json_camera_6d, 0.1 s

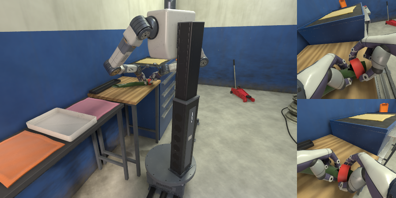R 12 -172 1523, -61 74 28, -9 -41 91, 52, tips 15 12 125, 24 79 125, 7 80 125, -10 43 56, -22 42 51. L -27 -155 1524, 39 83 40, 8 41 -91, 15, tips 15 -29 124, 24 -57 125, 6 -61 125, -9 -40 65, -21 -39 59. Base. Camera 1343, -3 -91 -41
{"right": {"position": [0.012, -0.172, 1.523], "rotation": [-0.785, -0.533, -0.316, -0.087, -0.410, 0.908], "gripper": 0.052, "thumb": [0.015, 0.012, 0.125], "index": [0.024, 0.079, 0.125], "middle": [0.007, 0.080, 0.125], "ring": [-0.010, 0.043, 0.056], "little": [-0.022, 0.042, 0.051]}, "left": {"position": [-0.027, -0.155, 1.524], "rotation": [0.916, -0.392, -0.092, 0.083, 0.407, -0.910], "gripper": 0.015, "thumb": [0.015, -0.029, 0.124], "index": [0.024, -0.057, 0.125], "middle": [0.006, -0.061, 0.125], "ring": [-0.009, -0.040, 0.065], "little": [-0.021, -0.039, 0.059]}, "base": [0.000, 0.000, 0.000]}

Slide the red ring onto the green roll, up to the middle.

{"right": {"position": [0.012, -0.171, 1.524], "rotation": [-0.785, -0.533, -0.316, -0.087, -0.410, 0.908], "gripper": 0.037, "thumb": [0.016, 0.033, 0.122], "index": [0.023, 0.068, 0.123], "middle": [0.006, 0.069, 0.123], "ring": [-0.010, 0.043, 0.056], "little": [-0.022, 0.042, 0.051]}, "left": {"position": [-0.027, -0.154, 1.525], "rotation": [0.915, -0.393, -0.092, 0.083, 0.405, -0.910], "gripper": 0.013, "thumb": [0.015, -0.031, 0.124], "index": [0.024, -0.056, 0.125], "middle": [0.006, -0.061, 0.125], "ring": [-0.009, -0.040, 0.065], "little": [-0.021, -0.039, 0.059]}, "base": [0.000, 0.000, 0.000]}
